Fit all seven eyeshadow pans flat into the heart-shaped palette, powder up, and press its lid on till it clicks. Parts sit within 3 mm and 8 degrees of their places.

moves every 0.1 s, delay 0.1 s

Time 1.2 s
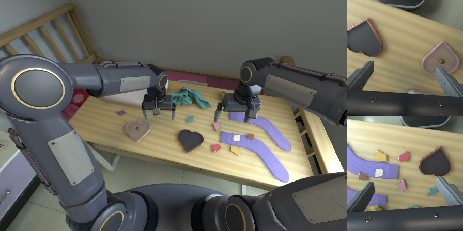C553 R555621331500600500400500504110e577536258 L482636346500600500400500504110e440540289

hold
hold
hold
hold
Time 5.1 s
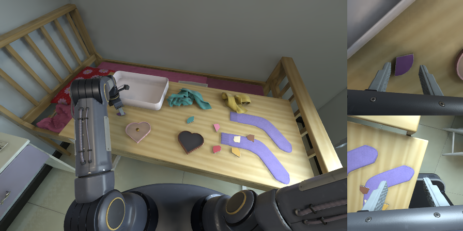C553 R649625296500600500507500400063e586540259 L413681393500600500556500417049e433581329

L500505499500501500500
L500516500500502500500
L500519500500503500500
L500512500
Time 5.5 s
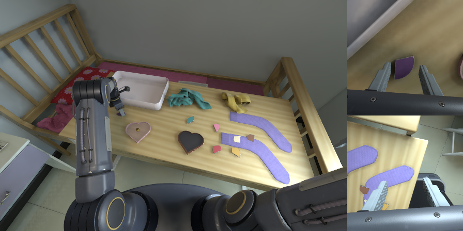C553 R649625296500600500507500400063e585540259 L414685393500600500554500416049e433582330

L500503500500500500483
hold
hold
hold
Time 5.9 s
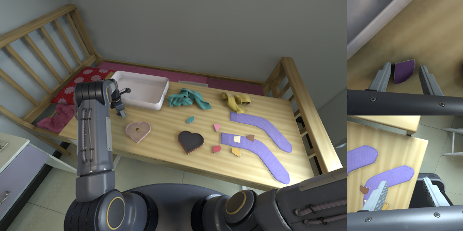C553 R649625296500600500507500400063e585540259 L414687393500600500554500416048e433585331

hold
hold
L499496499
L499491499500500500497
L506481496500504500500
